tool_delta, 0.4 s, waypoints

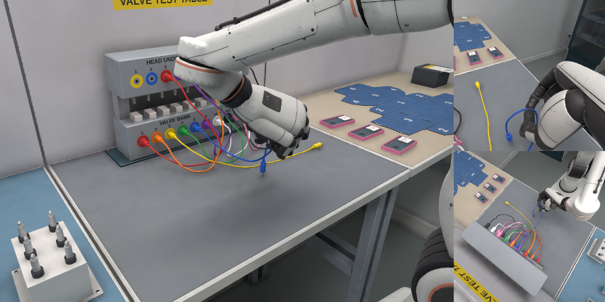R 120 352 731, 10 86 49, 98 0 -21, 0, tips 25 56 154, 26 74 157, 9 64 89, -14 61 80, -31 59 72. Base. Camera 1312, 1 45 89, 100 -1 0

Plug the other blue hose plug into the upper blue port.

R474502517491500514501t501509496i502491495m500500500r500500500l501500500 B500500500
